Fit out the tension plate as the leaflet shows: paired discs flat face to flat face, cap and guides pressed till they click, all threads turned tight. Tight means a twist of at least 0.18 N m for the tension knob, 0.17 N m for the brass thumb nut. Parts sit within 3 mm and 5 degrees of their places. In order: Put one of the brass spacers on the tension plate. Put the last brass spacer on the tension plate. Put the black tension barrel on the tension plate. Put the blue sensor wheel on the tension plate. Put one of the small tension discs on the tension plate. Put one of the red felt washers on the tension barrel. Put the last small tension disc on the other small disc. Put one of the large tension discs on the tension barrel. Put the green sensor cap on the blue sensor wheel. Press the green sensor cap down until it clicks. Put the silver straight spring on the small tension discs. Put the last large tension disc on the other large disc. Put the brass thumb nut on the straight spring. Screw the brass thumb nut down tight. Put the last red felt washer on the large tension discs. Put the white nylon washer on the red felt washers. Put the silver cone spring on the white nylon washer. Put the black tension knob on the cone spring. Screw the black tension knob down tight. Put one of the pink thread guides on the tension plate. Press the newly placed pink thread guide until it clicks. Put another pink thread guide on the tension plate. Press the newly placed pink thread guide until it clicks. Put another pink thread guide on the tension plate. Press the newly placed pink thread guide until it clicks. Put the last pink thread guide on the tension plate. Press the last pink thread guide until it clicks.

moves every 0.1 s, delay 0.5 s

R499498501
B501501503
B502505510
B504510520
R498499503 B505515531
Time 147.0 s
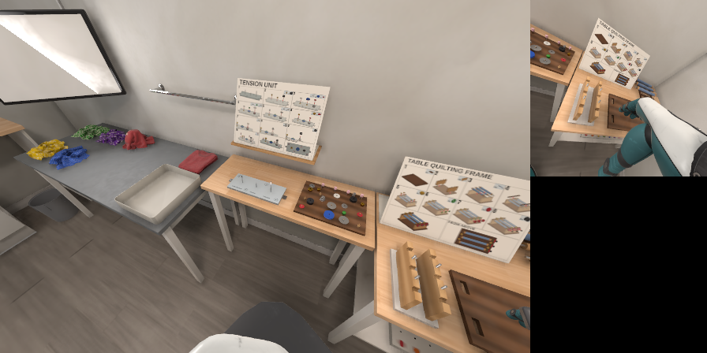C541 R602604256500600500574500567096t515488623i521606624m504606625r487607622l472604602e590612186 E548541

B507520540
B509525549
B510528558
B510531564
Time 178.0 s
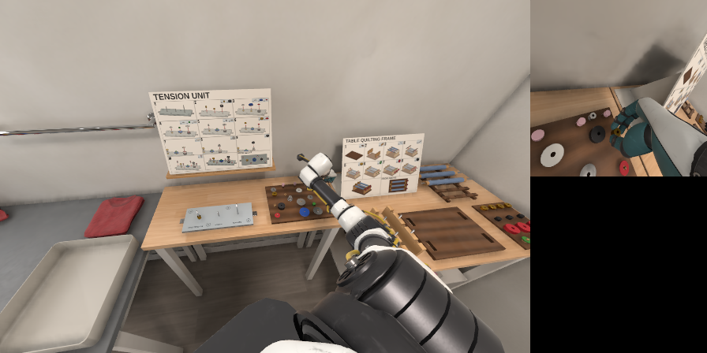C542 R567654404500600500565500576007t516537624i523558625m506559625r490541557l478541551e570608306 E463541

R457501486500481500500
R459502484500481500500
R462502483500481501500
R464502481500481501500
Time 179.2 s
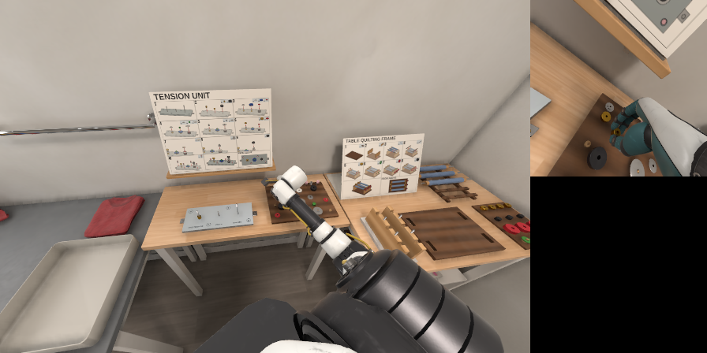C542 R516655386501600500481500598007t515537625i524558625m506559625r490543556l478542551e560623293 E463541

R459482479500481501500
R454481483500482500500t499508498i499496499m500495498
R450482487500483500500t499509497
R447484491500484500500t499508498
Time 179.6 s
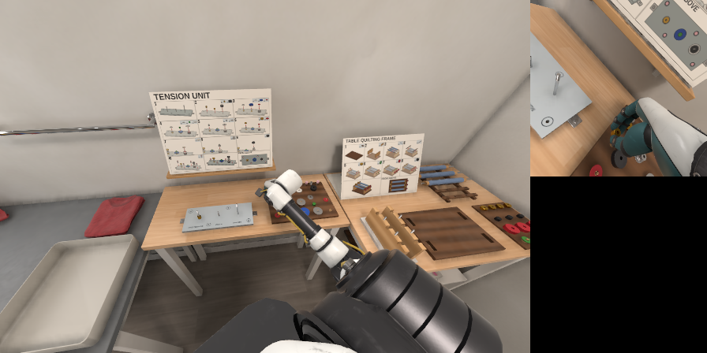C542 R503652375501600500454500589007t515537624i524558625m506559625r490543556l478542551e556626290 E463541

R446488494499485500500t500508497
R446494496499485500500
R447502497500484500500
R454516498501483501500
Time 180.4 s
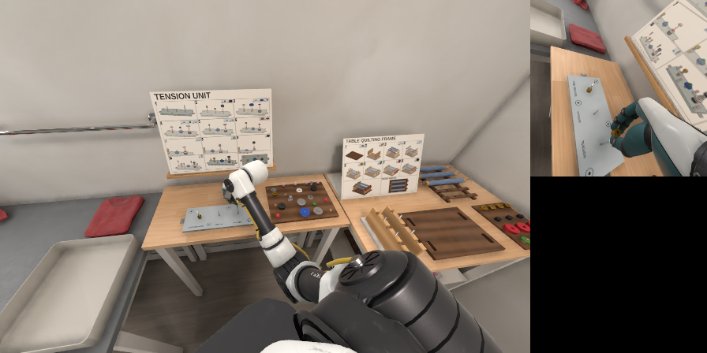C542 R465641365501600499418501558007t514536624i524558625m506559626r490543556l478542551e518628291 E463541

hold
hold
Rt500510497i499495498m500495498
hold
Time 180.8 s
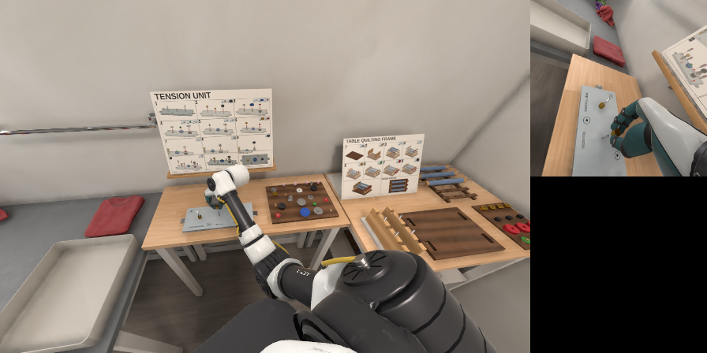C542 R449652365500600499407501536007t514536624i524557625m506559625r490543556l478542551e507625291 E463541

hold
hold
hold
R500499499
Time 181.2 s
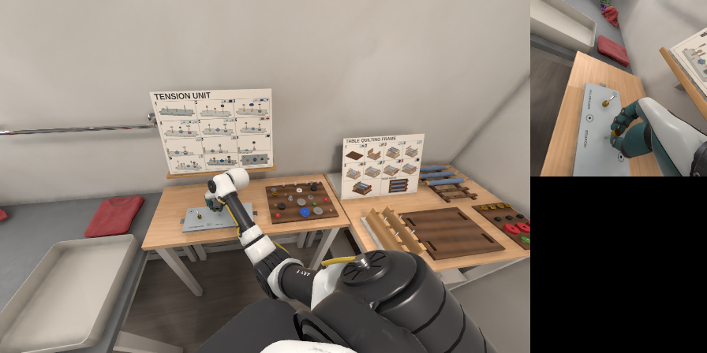C542 R449654365501600499406501535007t514536624i524557625m506559625r490543556l478542551e507625291 E463541

hold
hold
hold
R501499498
R501500498
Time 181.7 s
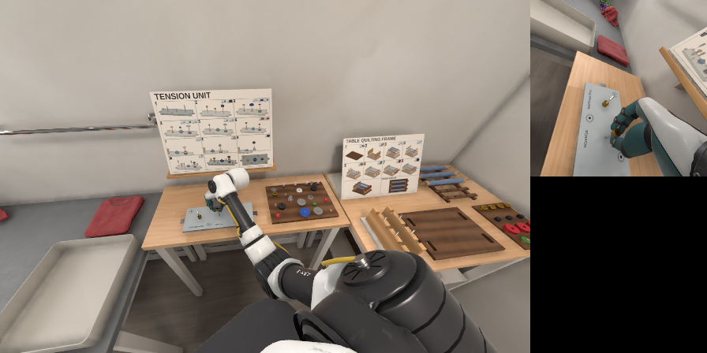C542 R449654365500600499407501536007t514536624i524557625m506559625r490543556l478542551e507625291 E463541

R500502499
R500502499
R500503499
R500503499t501510497
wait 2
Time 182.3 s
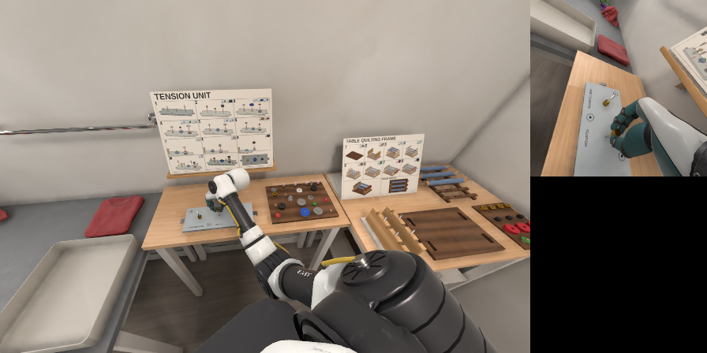C542 R450655365500600499407501536007t514536624i524557625m506559625r490543556l478542551e508625291 E463541

hold
R500507498
R500515498
R500515498
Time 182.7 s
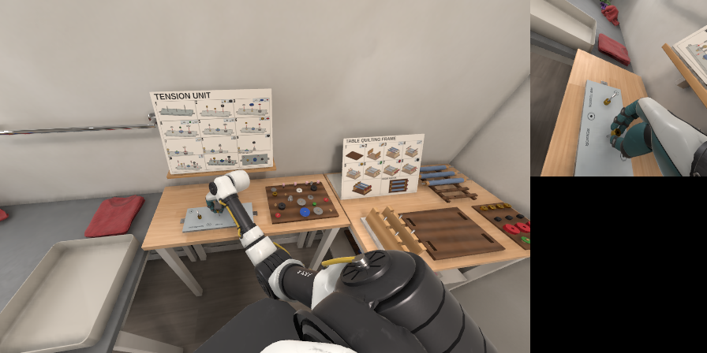C542 R450657365501600499407501536007t515536624i524557625m506559625r490543556l478542551e508626291 E463541

R499510499t501508498i499496499
R500506499t500503499i500499499m500498499
Rt500499500i500501500m500501500
Rt500497500i500503500m500504500
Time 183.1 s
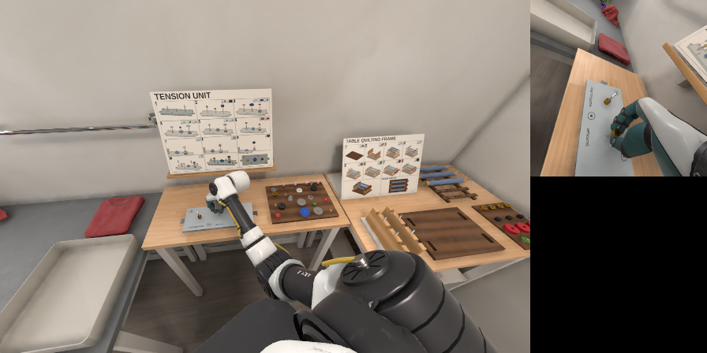C542 R450658365500600499407501536007t515536624i524557625m506559625r490543556l478542551e508626290 E463541

Rt500495500i500505500m500505500
Rt500493500i500508500m500507500r500499502l500498504
Ri500505500m500504500r500498506l500499503
Rt500497500r500499504l501498506
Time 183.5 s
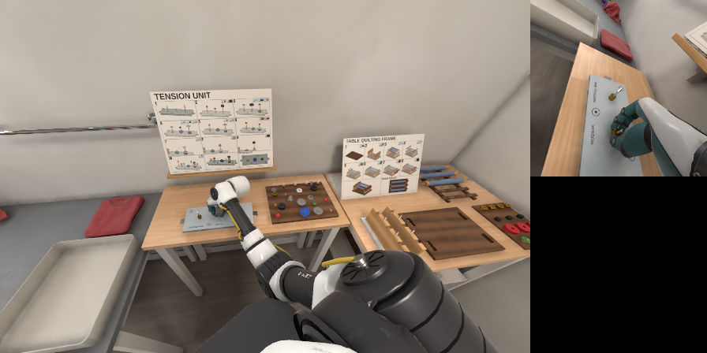C542 R450664365500600499407501535008t515535624i524558625m506559625r490543556l478542551e509626290 E463541

hold
R499496498t500495500i500506500m501505500r500500502l500500503
R500488498501502500500t500490500i500510500m501509500l500500502
R501478499501505500500r500500502
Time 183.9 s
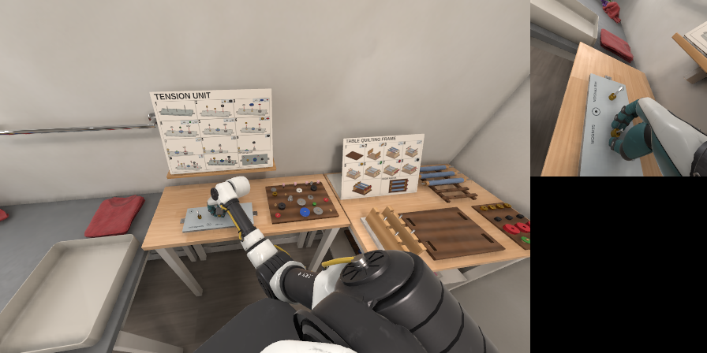C542 R450664365500600499407501536021t515529625i524565625m506565625r490542557l478541553e509626290 E463541

R505475498500511500500t500495500r500500502
R509477497500516500500r500500502l501500501
R515483497500519500500r500500502l501500501
R519487498500519500500
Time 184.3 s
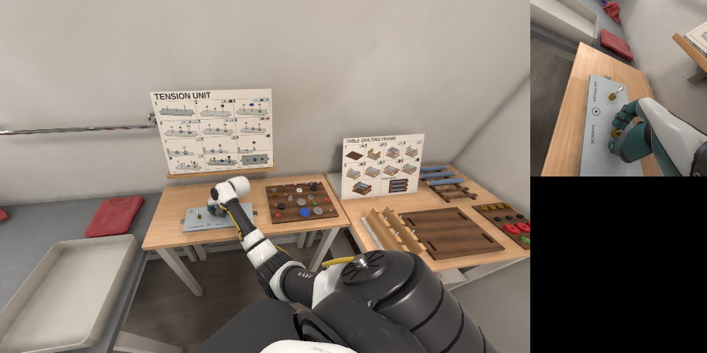C542 R450663365501600499407501536029t515525624i524569625m506569625r490541562l478540557e508626289 E463541

R524492499500519500500r500499501
R528495502500519500500r500499501
R533498508500519499500
R536500515500518499500
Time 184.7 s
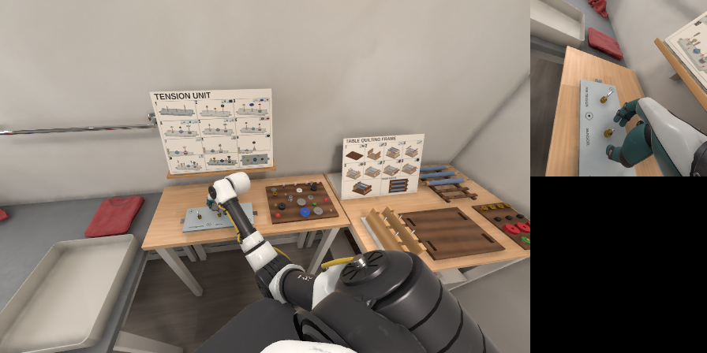C542 R453654365500600500415500552042t515518624i524575625m507575625r490541564l479539559e509628285 E463541

R540503523500517500500
R544504527500514500500
R549506522500511500500
R551506514500508500500
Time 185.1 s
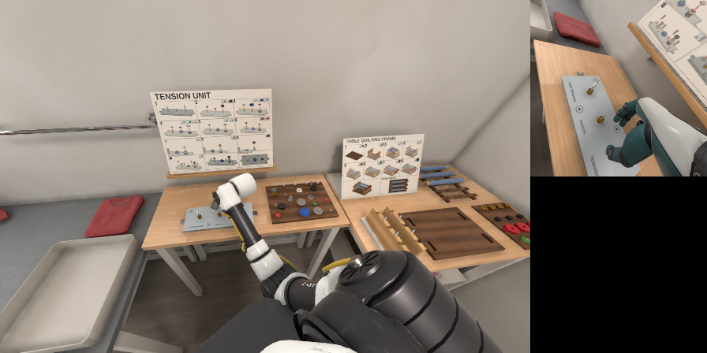C542 R462651365500600500431500572042t515518624i524576625m507575625r490540566l479539559e513630282 E463541

R553504504501506499500
R554501497501505499500
R555499496500504500500
R552498498500505500500
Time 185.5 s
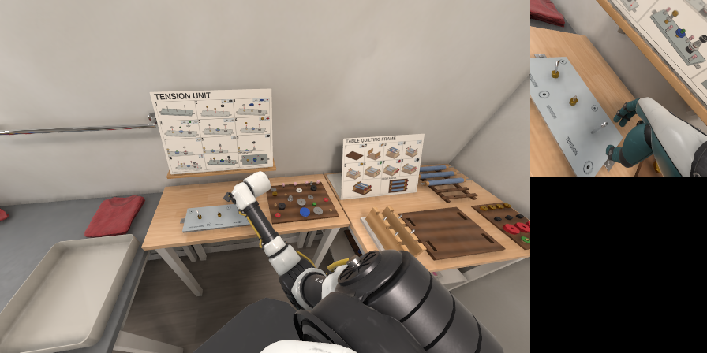C542 R482653376500600499452500588042t515518624i524576625m507575625r490540566l479539559e532630289 E463541

R538502500500505500500
R522506501500504500500
R510505500
hold
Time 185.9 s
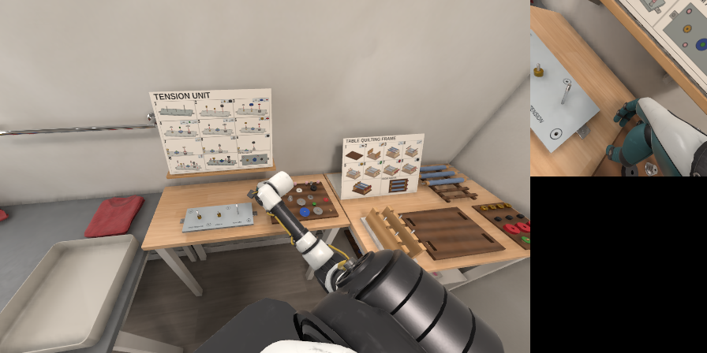C542 R502655378501600500460500592042t515518624i524576625m507575625r490540566l479539559e552628289 E463541

hold
hold
hold
hold
